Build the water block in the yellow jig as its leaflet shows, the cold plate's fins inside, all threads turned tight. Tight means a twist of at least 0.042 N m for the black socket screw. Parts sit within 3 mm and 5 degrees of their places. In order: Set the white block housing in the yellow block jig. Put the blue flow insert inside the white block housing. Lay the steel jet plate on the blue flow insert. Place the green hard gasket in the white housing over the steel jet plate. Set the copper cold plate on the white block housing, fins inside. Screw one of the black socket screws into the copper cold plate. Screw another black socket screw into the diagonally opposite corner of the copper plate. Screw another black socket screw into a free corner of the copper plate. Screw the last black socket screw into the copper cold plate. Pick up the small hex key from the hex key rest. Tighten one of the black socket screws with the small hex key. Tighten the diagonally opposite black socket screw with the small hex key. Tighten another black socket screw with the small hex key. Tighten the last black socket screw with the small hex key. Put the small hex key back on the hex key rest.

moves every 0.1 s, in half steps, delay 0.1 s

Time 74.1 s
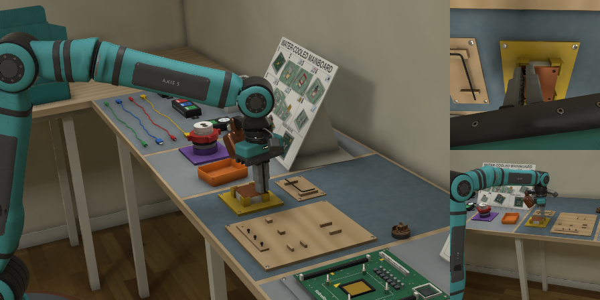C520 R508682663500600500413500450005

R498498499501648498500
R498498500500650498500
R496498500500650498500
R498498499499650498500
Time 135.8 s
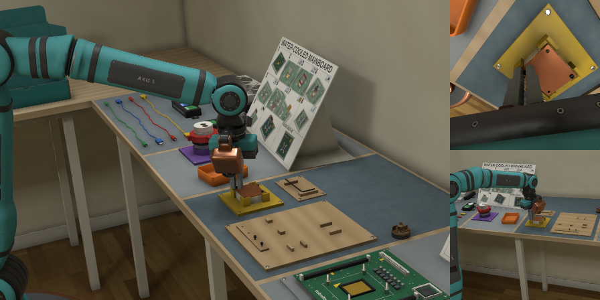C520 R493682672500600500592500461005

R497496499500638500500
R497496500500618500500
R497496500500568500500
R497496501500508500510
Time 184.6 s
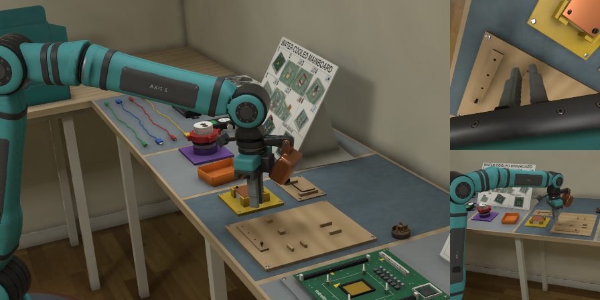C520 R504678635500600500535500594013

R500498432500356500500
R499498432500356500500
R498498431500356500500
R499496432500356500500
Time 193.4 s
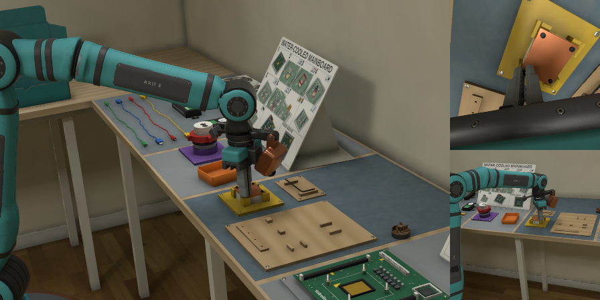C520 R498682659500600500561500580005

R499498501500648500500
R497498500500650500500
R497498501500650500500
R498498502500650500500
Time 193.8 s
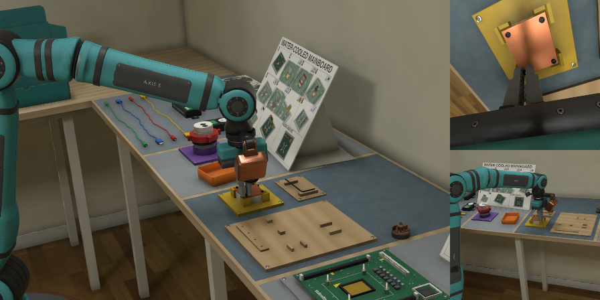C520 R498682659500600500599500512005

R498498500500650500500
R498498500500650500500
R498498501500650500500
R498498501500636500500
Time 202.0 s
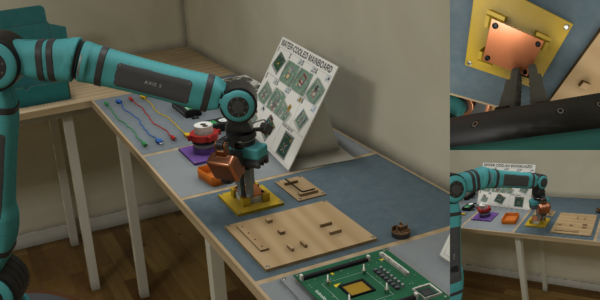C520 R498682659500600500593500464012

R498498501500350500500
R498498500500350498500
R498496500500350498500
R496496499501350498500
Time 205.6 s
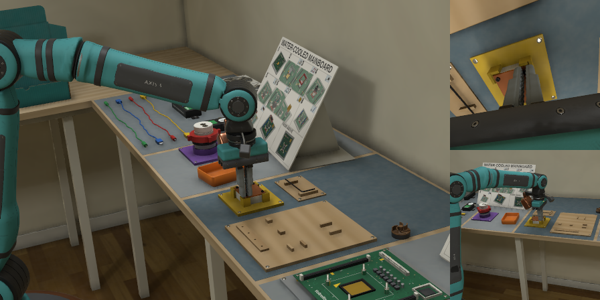C520 R498682659500600500402500481005

R498498500500650498500
R498498500500650500500
R498498501500650500500
R497498499500650500500
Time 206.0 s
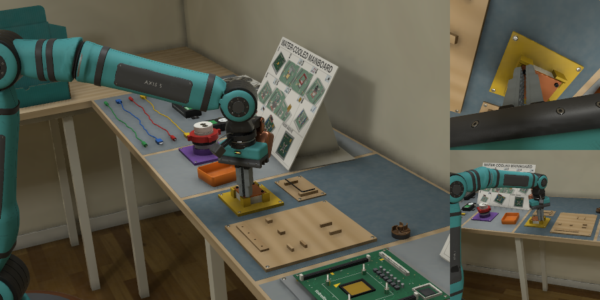C520 R498682659500600500418500557005

R497498500499650498500
R497498500498648499500
R497498501498648499500
R498498499500648500500
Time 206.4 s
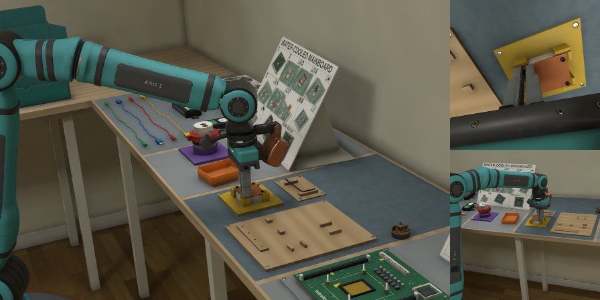C520 R498682659500600500485500599005

R498498500500650500500
R498498500500650500500
R498498501500650500500
R497498499500650500500
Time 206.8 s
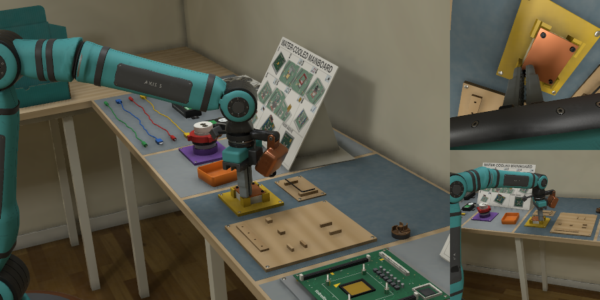C520 R498682659500600500568500573005

R497498500500650500500
R497498500500650500500
R498498499500650500500
R498498500500648500500
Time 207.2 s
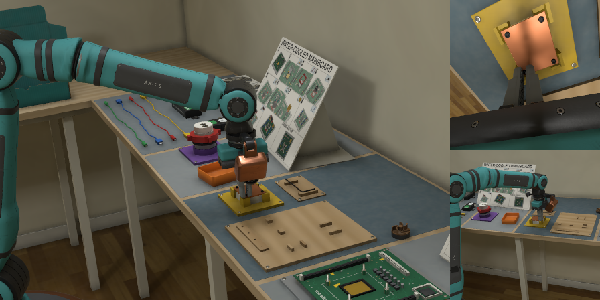C520 R498682659500600500599500511005

R498498500500648500500
R498498500500648500500
R498498501500650500500
R498498501500638500500
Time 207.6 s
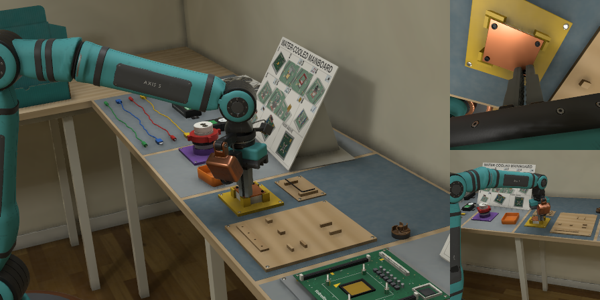C520 R498682659500600500570500429005

R497496500500618500500
R498496499500568500500
R498496499500508500510
R498496499500446500508
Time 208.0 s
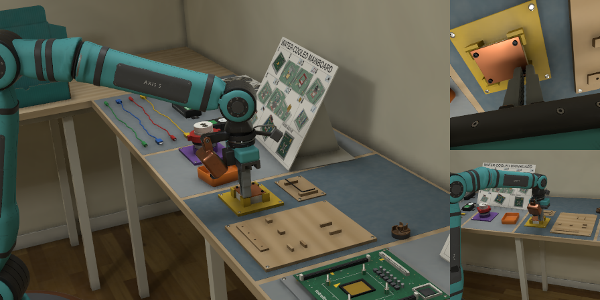C520 R498682659500600500529500404005

R498496499500398500500
R497498501500370500500
R497498501500356500500
R497498500500352500500
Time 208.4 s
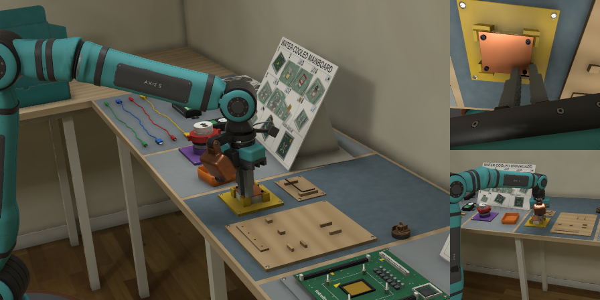C520 R498682659500600500572500431013

R497496500500352500500
R497496499500352500500
R498496501500352500500
R498496500500350500500
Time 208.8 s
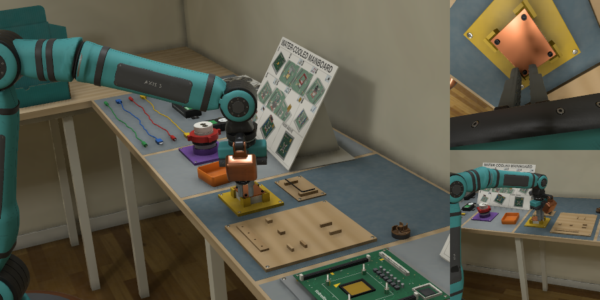C520 R498682659500600500599500513013

R498498500500350500500
R498498499501350498500
R497498498501350498500
R497496500501350499500
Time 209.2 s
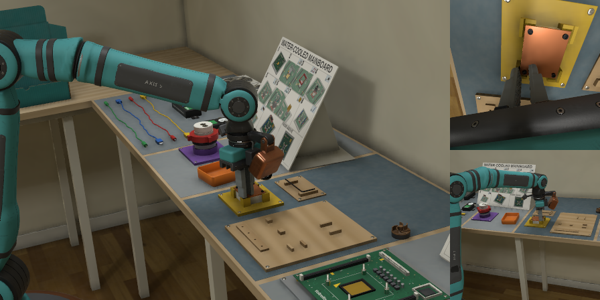C520 R498682659500600500567500574013

R497496500500350500500
R498496501500352500500
R498498500500352500500
R498498500500352500500
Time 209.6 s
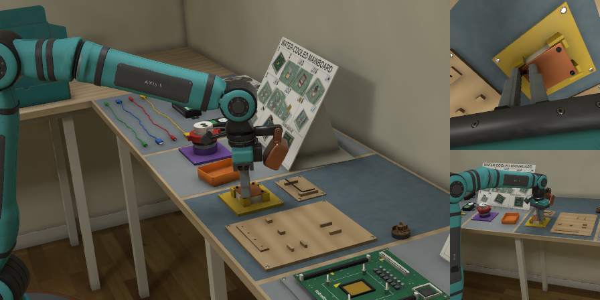C520 R498682659500600500483500599013

R496496499500350500500
R496496499500350500500
R498496499500350500500
R499498499500350500500
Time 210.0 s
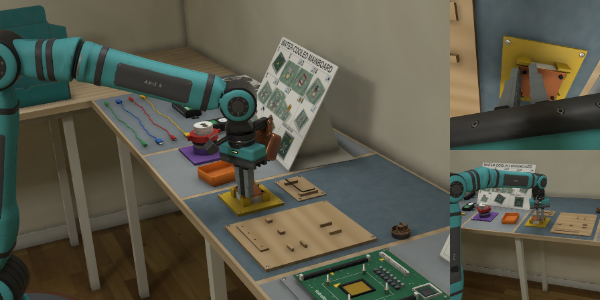C520 R498682659500600500423500564013

R499498498500350500500
R497498499500350500500
R498496500500350500500
R498496500500352500500
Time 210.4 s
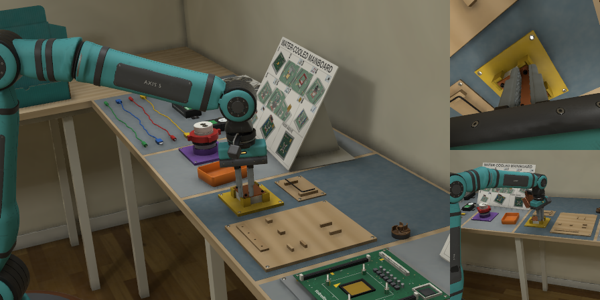C520 R498682659500600500401500489013

R498496500500352502500
R498498499499358502500
R497498500500374500500
R497498500500400500500
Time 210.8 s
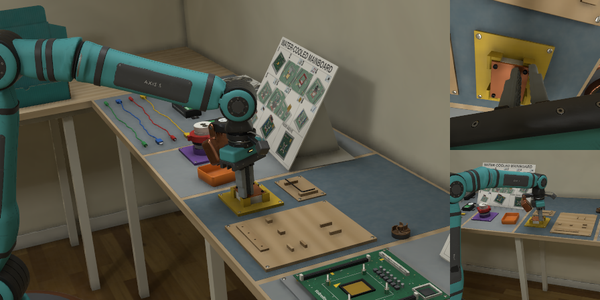C520 R498682659500600500438500422013

R497496499500438500500
hold
hold
hold
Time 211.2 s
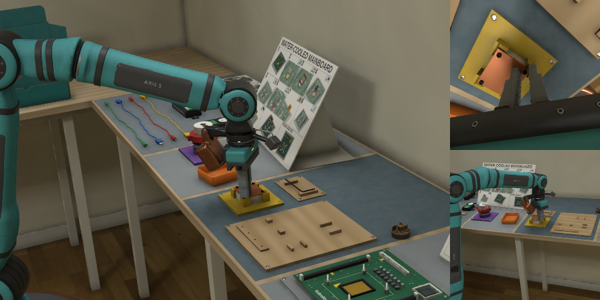C520 R498682659500600500469500405013

hold
R496498501500524500487
R496498501500552500500
R496498501502590499500
R496498502502618499500
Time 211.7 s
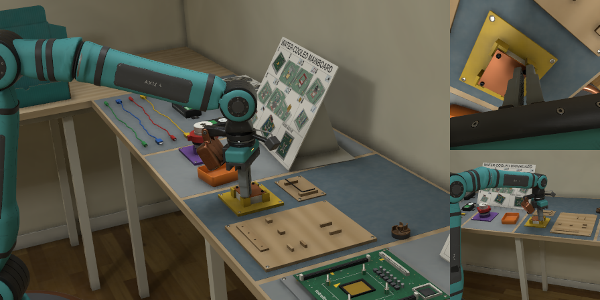C520 R498682659500600500456500410005

R497498499502638499500
R497498500500648500500
R497498500500650500500
R497498501500650500500
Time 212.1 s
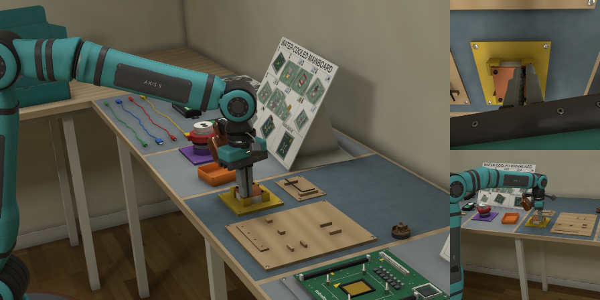C520 R498682659500600500412500452005

R498498501500648500500
R498498502500650500500
R498498500500650500500
R498498501502650499500
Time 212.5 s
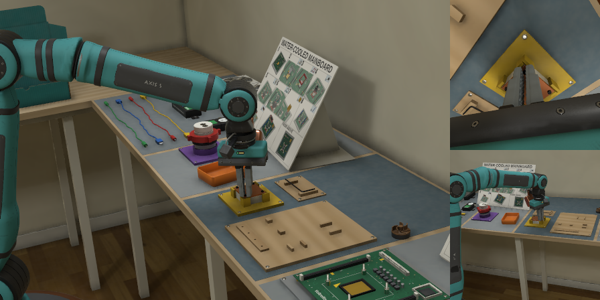C520 R498682659499600500408500540005

R498498501501648497500
R498498501500648497500
R497498500498650499500
R497498501500650500500
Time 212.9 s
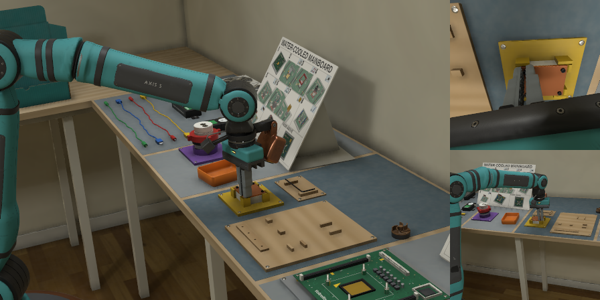C520 R498682659500600500456500590005

R498498499500650500500
R498498500500650500500
R498498500500650500500
R498498501500650500500
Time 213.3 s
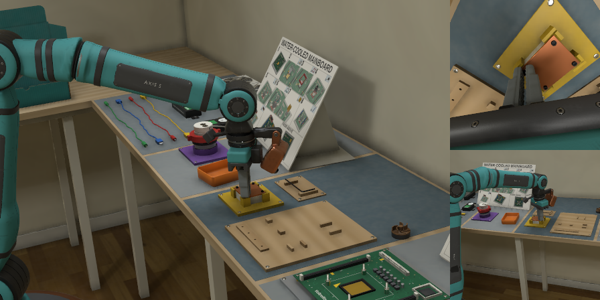C520 R498682659500600500544500590005

R498498501500648500500
R497498500500648500500
R497498500500648500500
R498498499500650500500
